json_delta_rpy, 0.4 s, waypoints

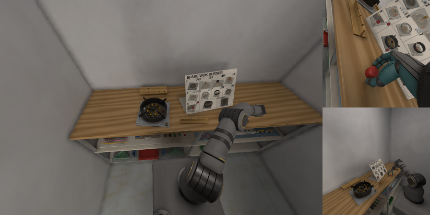R 441 -361 19, 0 0 -100, 80 60 0, 41, tips 13 12 105, 20 66 105, 5 66 105. Base. Camera 17 152 694, 65 -5 -76, -7 -100 0

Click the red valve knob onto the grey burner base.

{"arm": {"position": {"x": 0.3, "y": 0.1, "z": -0.3}, "grip": 0.37, "thumb": {"thumb_x": 0.0, "thumb_y": 6.0, "thumb_z": 0.0}, "index": {"index_x": 0.0, "index_y": -5.0, "index_z": 0.0}, "middle": {"middle_x": 0.0, "middle_y": -5.0, "middle_z": 0.0}}, "base": {"forward": -0.1, "left": 0.2, "turn_left": 0.0}}
